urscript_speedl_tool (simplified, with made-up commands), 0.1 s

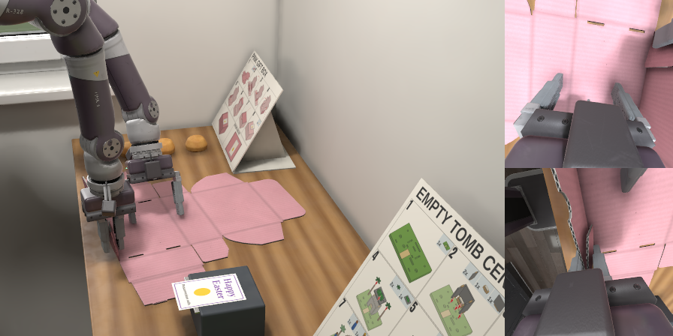R -267 790 1189, 1 100 1, 92 -1 40, 18. L -197 803 1326, 16 90 -41, -93 0 -36, 94. Base. Camera 1673, 1 46 89, 100 -1 0

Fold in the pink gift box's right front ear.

right: speedl(in_tool([0.007, 0.030, 0.005, 0.03, 0.04, 0.00]), a=5)
right: rq_move(230)
left: speedl(in_tool([0.000, 0.000, 0.000, 0.00, 0.00, 0.00]), a=5)
left: rq_move(0)
set_base([0.000, 0.000, 0.00])
